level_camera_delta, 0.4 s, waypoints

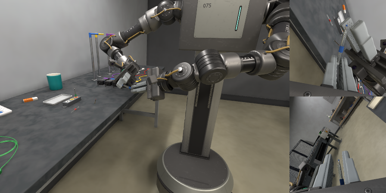R -82 160 564, -7 7 -100, -70 71 9, 18. L -36 194 591, -82 36 45, -1 -80 60, 6. Camera 1128, 1 35 94, 100 -2 0

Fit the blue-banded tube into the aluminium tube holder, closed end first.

R507506502539460495500 L500500500500500500494
